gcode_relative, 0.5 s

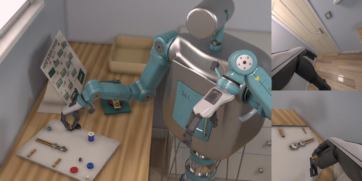R 425 -438 73, 0 0 -100, 73 -69 0, 5, tips 15 37 124, 24 57 125, 6 56 125. L 425 266 504, 0 0 -100, -100 0 0, 96, tips 15 12 123, 21 -106 124, 4 -106 125. Base. Camera 1133 766 1188, -56 -62 -55, -76 65 5

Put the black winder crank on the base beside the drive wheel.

T1 G91 G1 X-45.1 Y-8.9 Z38.2 A0.1 B-0.2 C20.1 S0.0
